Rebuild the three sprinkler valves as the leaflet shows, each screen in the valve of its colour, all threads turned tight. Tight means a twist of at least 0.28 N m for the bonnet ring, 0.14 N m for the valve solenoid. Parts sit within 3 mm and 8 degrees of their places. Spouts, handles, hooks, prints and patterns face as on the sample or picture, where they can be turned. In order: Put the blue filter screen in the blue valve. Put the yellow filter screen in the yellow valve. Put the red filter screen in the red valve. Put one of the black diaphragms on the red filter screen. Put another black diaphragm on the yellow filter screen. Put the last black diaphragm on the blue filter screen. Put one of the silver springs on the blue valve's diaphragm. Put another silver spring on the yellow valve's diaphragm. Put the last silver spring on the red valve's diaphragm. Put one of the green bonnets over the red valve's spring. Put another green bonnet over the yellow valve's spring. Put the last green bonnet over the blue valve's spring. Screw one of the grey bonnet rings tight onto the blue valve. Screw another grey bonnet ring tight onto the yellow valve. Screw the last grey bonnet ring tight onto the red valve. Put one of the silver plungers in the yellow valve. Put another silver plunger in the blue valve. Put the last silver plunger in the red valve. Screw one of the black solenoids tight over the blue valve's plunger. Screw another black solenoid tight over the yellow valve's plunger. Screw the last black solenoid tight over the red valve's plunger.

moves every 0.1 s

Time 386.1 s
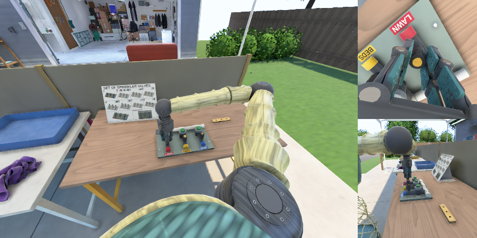C541 R481643370500600500432500573023e600574384 E459541

R500500500500550500500e501503499
R500500500500550500500
R500500500500550500500
R499500500500550500500
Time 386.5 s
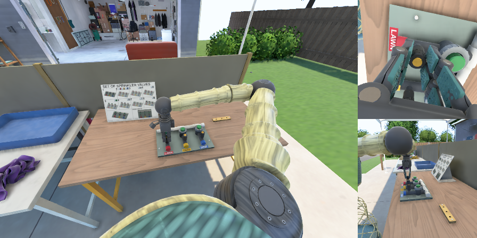C541 R481640370500600500491500600023e600571384 E459541

R499500500499550500500e500502501
R500500500499550500500
R500500500500550500500
R500500500500550500500e501502499
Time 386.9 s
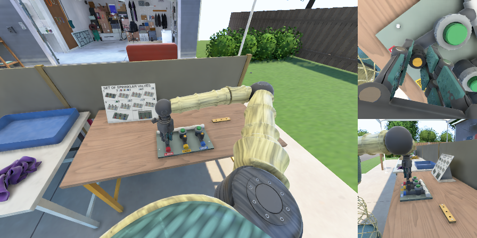C541 R481643370500600500562500578023e600574384 E459541

R500500500499550500500
R500500500499550500500
R499500500500550500500e500500501
R499500500500550500500
